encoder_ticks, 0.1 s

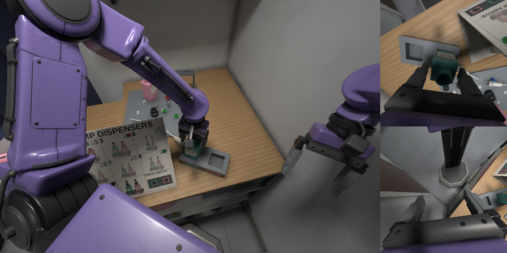R joints 162 -4 14 109 35 -97 42, 362 -146 312, -48 0 -88, 0 100 0, 94. L joints 140 17 20 120 -39 -40 67, 424 181 132, 1 0 -100, -13 99 -1, 72. Torso joints 773. Base. Head 28 54. Camera 116 34 699, 52 27 -81, 46 -89 0
3891,2005,2209,3286,2452,950,2521,94,3643,2244,2273,3416,1601,1597,2808,72,773,0,0,2048,2362,2662

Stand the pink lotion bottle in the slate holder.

3891,2005,2209,3289,2451,952,2519,94,3728,2292,2294,3425,1679,1484,2813,72,774,0,0,2048,2362,2662
